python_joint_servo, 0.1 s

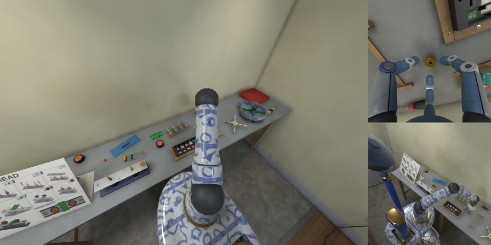R joints 31 55 -7 82 10 44 -81, 507 -313 41, 1 1 -100, 77 63 1, 49, tips 0 -33 146, 28 16 146, -28 17 146. Torso joints 581. Base. Camera 10 113 804, 59 -32 -74, -48 -88 0
arm.servo_j([0.533, 0.967, -0.129, 1.424, 0.168, 0.761, -1.413])
arm.gripper.move(0.049)
arm.move_thumb(0.000, -0.033, 0.146)
arm.move_index(0.028, 0.016, 0.146)
arm.move_middle(-0.028, 0.017, 0.146)
torso.move(0.581)
base.move(0.000, 0.000, 0.000)

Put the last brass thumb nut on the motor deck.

arm.servo_j([0.533, 1.002, -0.123, 1.417, 0.170, 0.732, -1.411])
arm.gripper.move(0.041)
arm.move_thumb(0.000, -0.029, 0.146)
arm.move_index(0.025, 0.014, 0.146)
arm.move_middle(-0.024, 0.014, 0.146)
